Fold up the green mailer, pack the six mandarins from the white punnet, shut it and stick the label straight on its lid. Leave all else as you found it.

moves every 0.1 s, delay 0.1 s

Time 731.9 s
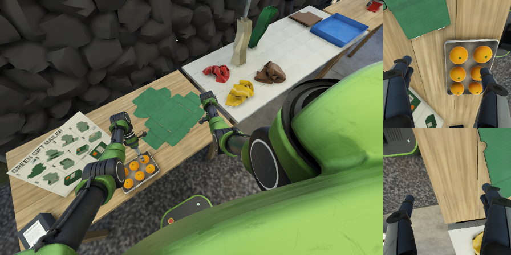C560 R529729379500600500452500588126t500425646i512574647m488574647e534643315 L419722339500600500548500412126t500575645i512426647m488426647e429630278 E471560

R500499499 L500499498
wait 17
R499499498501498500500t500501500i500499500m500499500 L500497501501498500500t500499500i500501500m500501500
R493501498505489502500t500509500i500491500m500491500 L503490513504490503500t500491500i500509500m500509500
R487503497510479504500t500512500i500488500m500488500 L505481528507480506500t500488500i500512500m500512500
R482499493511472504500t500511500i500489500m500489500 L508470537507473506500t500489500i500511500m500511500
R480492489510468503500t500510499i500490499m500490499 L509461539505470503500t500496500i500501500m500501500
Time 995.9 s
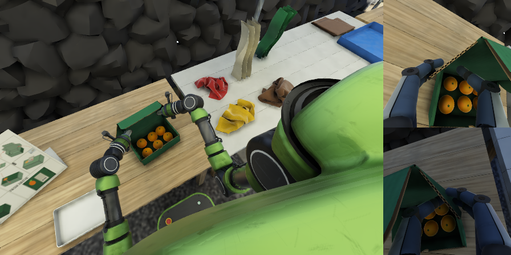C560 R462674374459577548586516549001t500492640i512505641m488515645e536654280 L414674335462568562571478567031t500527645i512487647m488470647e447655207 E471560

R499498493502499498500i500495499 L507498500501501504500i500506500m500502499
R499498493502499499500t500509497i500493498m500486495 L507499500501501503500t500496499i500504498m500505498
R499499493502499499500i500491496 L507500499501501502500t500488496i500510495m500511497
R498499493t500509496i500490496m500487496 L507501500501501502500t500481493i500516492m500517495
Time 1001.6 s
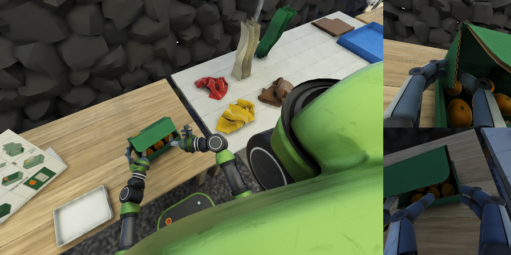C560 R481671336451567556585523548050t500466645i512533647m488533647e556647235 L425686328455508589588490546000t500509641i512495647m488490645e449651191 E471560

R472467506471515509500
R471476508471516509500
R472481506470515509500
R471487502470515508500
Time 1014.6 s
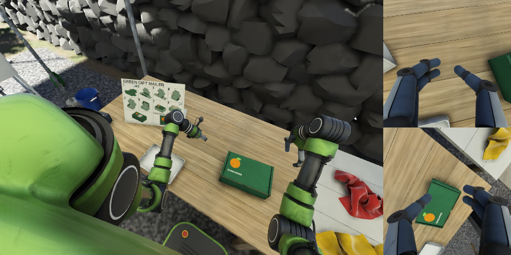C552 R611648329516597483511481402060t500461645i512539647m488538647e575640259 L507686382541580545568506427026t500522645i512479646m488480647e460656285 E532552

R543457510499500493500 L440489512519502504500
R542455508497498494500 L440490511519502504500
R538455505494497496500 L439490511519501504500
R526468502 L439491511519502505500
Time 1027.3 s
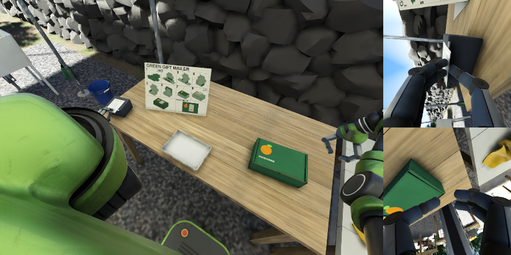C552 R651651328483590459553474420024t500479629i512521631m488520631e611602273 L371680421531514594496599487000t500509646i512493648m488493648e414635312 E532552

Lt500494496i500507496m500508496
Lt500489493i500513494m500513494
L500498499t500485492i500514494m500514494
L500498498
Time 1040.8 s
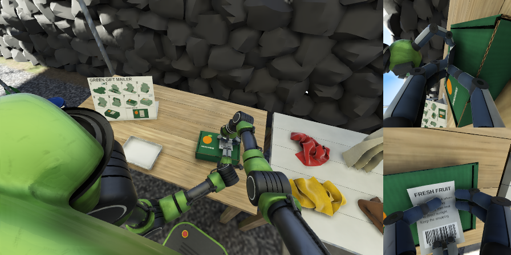C552 R556699376524597504594478476022t500482627i512521631m488521631e555621285 L547691360520525595496597475000t500508644i512496646m488496646e460658271 E532552

Rt500494505
Rt500493506
Rt500492506
Lt500491496i500509495m500510495
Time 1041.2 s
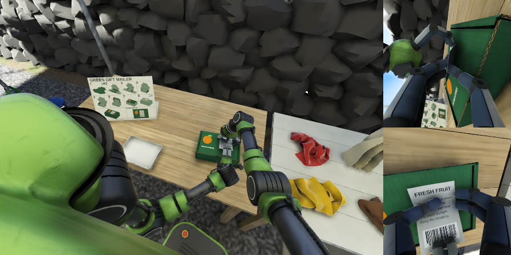C552 R556699376523597504595478476022t500482627i512521631m488521631e555621286 L547691360520525595496597475000t500508644i512496646m488496646e460658271 E532552

Rt500491506 L500499499t500497499i500503499m500503499
Rt500490506 L500498499t500501500i500499500m500499500
Rt500489507 L500497499t500502500i500498500m500498500
Lt500503500i500497500m500497500
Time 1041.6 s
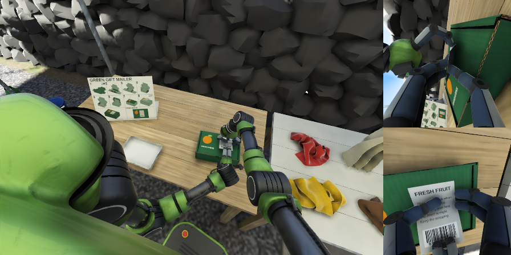C552 R556699376523597504595479476022t500481628i512521631m488520631e555621286 L547691360520525595496597475000t500510645i512495646m488494647e460658271 E532552

Rt500488507 L500496500t500504500i500496500m500496500
Rt500488507 L500496500t500513500i500487500m500487500
Rt500487507 L500496500t500514500i500488500m500488500
Lt500514500i500490500m500490500
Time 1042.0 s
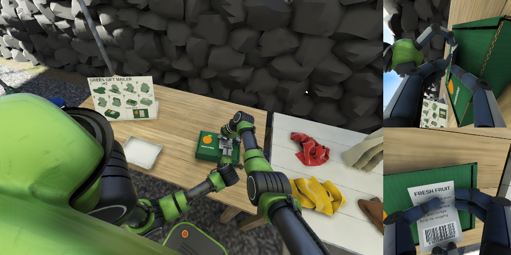C552 R556699376523597504595479476023t500481629i512521631m488520631e556621286 L547689360520525595496597476018t500520645i512485646m488485647e460658271 E532552

Rt500487507 L500498500t500510500
Rt500486507 L500499500
hold
L500500500
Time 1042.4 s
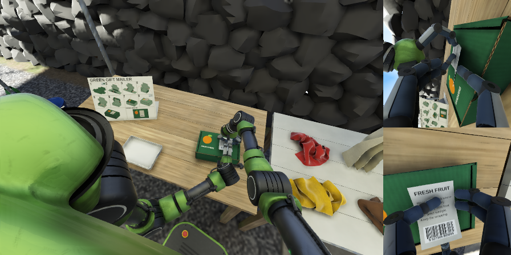C552 R556699376523597504595479476023t500480629i512521631m488520631e556621286 L547689360520525595496597476029t500527645i512481646m488480647e460658271 E532552

Rt500485506 Lt500502501
L500500499t500501501
L500500498t500500501
Rt500485506 L500500497t500499500
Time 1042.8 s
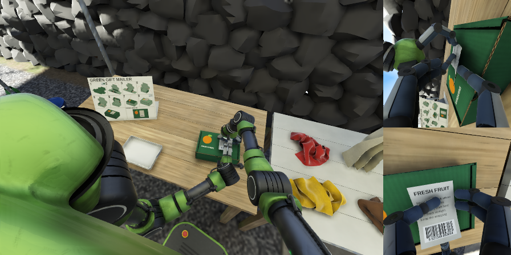C552 R556698376523597504595479476024t500479629i512521631m488520631e556621286 L546688360520525595495597476030t500528646i512480646m488480647e460658271 E532552

Rt500485506 L499500496t500498500
Rt500484506 L499499494t500497500
L498499492t500496500
L498499491t500495499
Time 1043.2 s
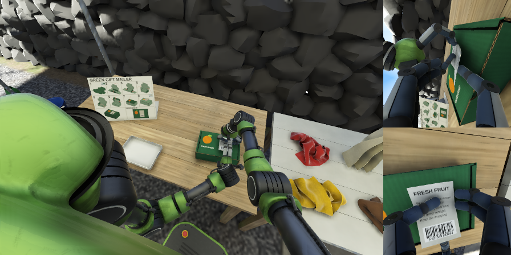C552 R556698376523597504595479476024t500479629i512521631m488520631e556621285 L546688358520524595496597476031t500529647i512480646m488480647e459658270 E532552

Rt500484507 Lt500493498
Lt500492498
Rt500483507 Lt500491497
Lt500491497
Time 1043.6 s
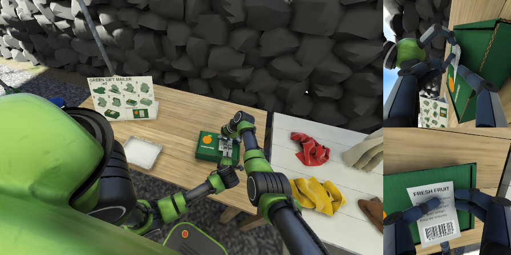C552 R556698376523597504595479476024t500479629i512521631m488520631e555622285 L546688357520524595496597476029t500527647i512480646m488480647e458658270 E532552

Lt500491497
L499499495t500491497
Rt500483508 L498499492t500492497
L497498487
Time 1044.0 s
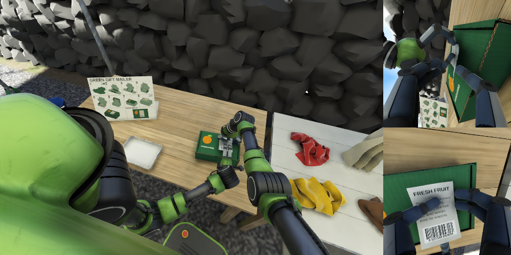C552 R556698376523597504595479476024t500479629i512521631m488520631e555622285 L546688357520524595496597476027t500524646i512480646m488480647e458658270 E532552

Rt500482508 L496497482t500492496
L495495476
L494493472t500493497
L493492473t500501501
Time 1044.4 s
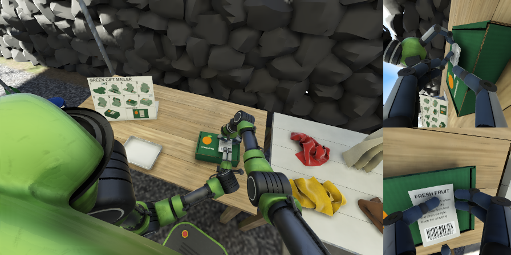C552 R556698377523597505595479476026t500478630i512521631m488520631e556621286 L545687350520524595496597476020t500517643i512480646m488480647e455658269 E532552

L490489475500500500500t500503502
L485485475t500503502
Rt500484506 L478480476
L472476477501500500500
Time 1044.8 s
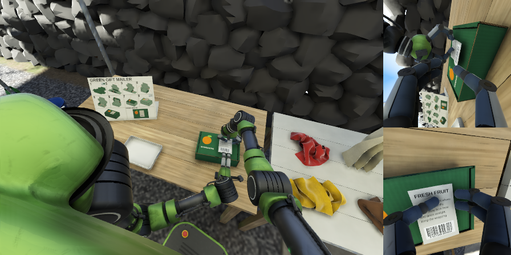C552 R556698377523597505595479476026t500477630i512521631m488520631e556621286 L540682341520524595496597476023t500521645i512480646m488480647e447657267 E532552

Rt500485506 L468473479501499500500
L468474480
L478481486
L489491494
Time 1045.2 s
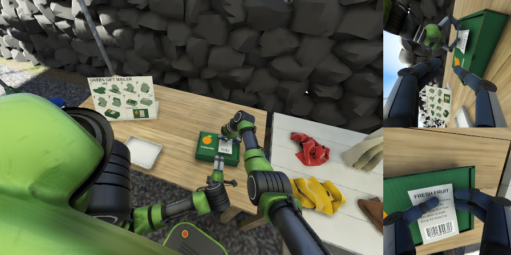C552 R556698377523597505595479476026t500477630i512521631m488520631e556621286 L530674334520524595496597477024t500521645i512480646m488480647e438655265 E532552

Rt500486506
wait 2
Rt500486505 L500500500
hold
R499511495t500487505
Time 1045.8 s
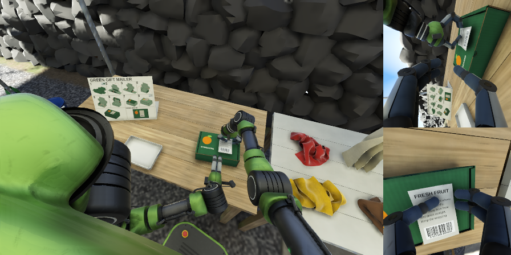C552 R556698377523597505595479476026t500478630i512521631m488520631e556621286 L528672333519524595496597477024t500521645i512480646m488480647e435655265 E532552

R497510491499502498500
R496510486498502499500
R495509482
R496510479496500500500
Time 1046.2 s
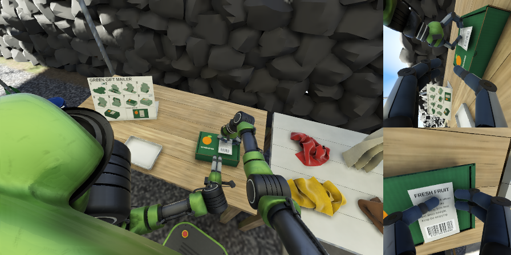C552 R555698374522597504594479474027t500477630i512521631m488520631e555625282 L528672333519524595496597477024t500521645i512480646m488480647e435655264 E532552

R496510479496500500500
R497510480496499500500t500489505
R498510481496499500500t500490505
R498510482496499500500t500491505
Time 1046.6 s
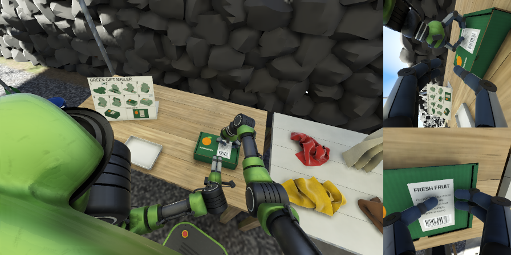C552 R554698369521598501595480475028t500475630i512521631m488520631e555629279 L528672333519524595496597477024t500521645i512480646m488480647e435655265 E532552

R498510481495499500500t500492505
R498510480t500493505
R498510479496499499500t500494505
R497510480496499499500t500494505
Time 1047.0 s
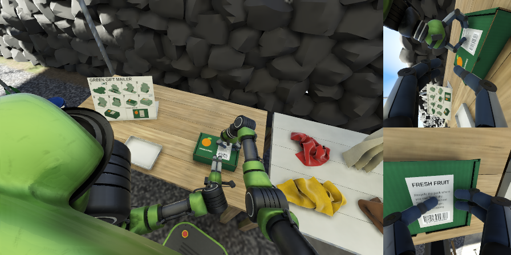C552 R553698365519598499595481476028t500475630i512521631m488520631e555632276 L528672333519524595496597477024t500521645i512480646m488480647e435655264 E532552

R497510481496499499500t500494504
R496510483t500494504
R494509486497499499500t500494504
R491509490
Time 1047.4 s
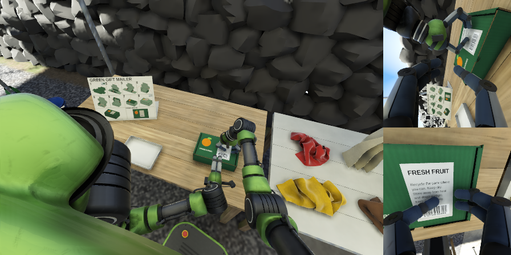C552 R552698361519598497595481477026t500478630i512521631m488520631e555635273 L528672333519524595496597477024t500521645i512480646m488480647e435655264 E532552

R489509493498499499500t500493504
R488508496499499499500
R489507500500499499500
R491507503t500489505
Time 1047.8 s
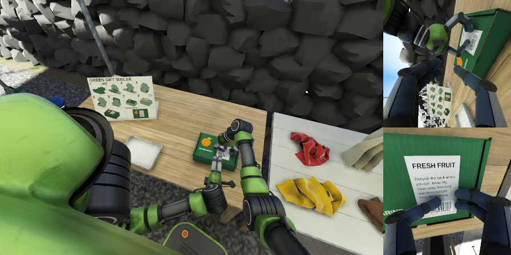C552 R548699360519598496596481478022t500482629i512521631m488520631e553636272 L528672333519524595496597477024t500521645i512480646m488480647e435655265 E532552

R494506507501499499500t500488505
R498506509502500498500t500487505
R500506512502500497500t500486505
R502506512502501497500t500486505
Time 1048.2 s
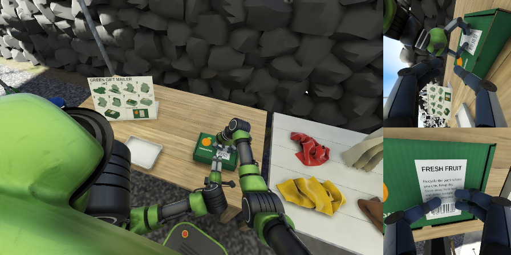C552 R547699363520598499596481478022t500481629i512521631m488520631e552634274 L528672333519524595496597477024t500521645i512480646m488480647e435655265 E532552

R503506513503501497500t500486505
R503507513503501497500
R503507513503500497500
R503507513503500497500t500489506
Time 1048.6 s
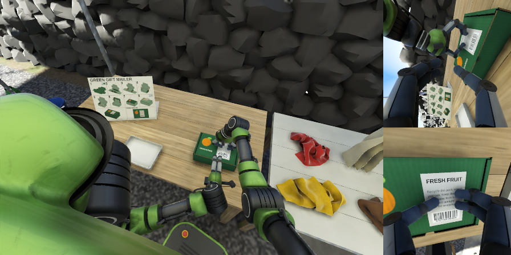C552 R548699368522598502595479477026t500478629i512521631m488520631e552632277 L528672333519524595496597477024t500521645i512480646m488480647e435655265 E532552

R504508513503501497500
R504508513504501496500
R504508513504501496500
R504508513504501496500
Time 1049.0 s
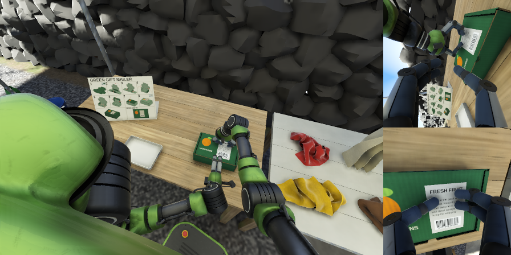C552 R549698373524597506594478475026t500477629i512521631m488520631e552629280 L528672333519524595496597477024t500521645i512480646m488480647e436655265 E532552

R505508513504501496500
R505509512504501496500t500490507
R505509512504501496500
R506509511503501496500
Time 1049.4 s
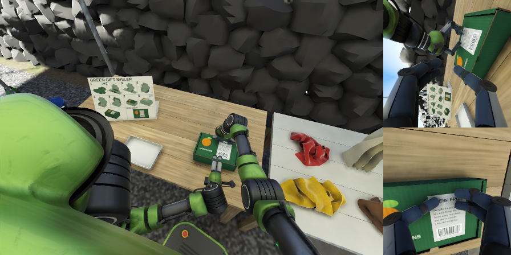C552 R549698378527596511594477474025t500478629i512521631m488520631e552627282 L528672333519524595496597477024t500521645i512480646m488480647e436655265 E532552

R508509509503501496500
R510510507
R513510503501502498500t500490506
R516510501
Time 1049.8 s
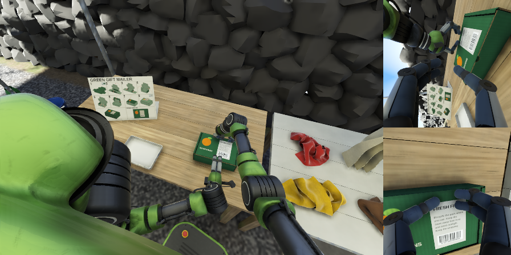C552 R552698382529595515593476472026t500478630i512521631m488520631e553624284 L529672333519523595496597477024t500521645i512480646m488480647e436655265 E532552

R518511498499502499500
R519511496
R520512494497502498500t500494505
R520513493t500496504
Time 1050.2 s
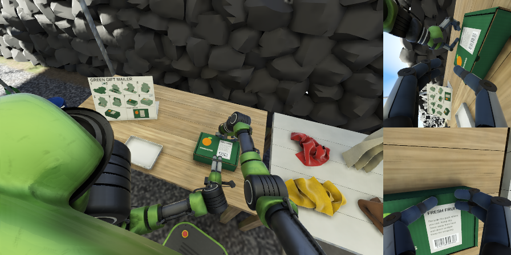C552 R555697382528595515593477471029t500474631i512521631m488520631e554624284 L529672333519524595496597477024t500521645i512480646m488480647e436655265 E532552

R520513491496501499500t500498504
R518513490t500499503
R516513488496501499500t500500503
R512513486496501499500t500500503
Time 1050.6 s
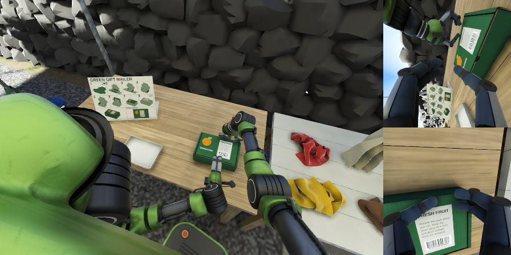C552 R560697380527596512593478471029t500474631i512521631m488520631e557624283 L529672333519524595496597477024t500521645i512480646m488480647e436655265 E532552

R508513483495500499500t500501502
R505512481495499499500t500501502
R503512480495499499500t500500502
R501510480495499500500
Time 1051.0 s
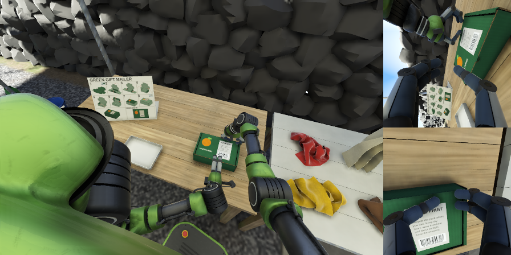C552 R561698376526596509593478471024t500479630i512521631m488520631e557625282 L528672333519524595496597477024t500521645i512480646m488480647e436655264 E532552

R499509480494500500500
R498508480495500500500
R498508481495499500500t500493504
R498508481495499500500t500492504
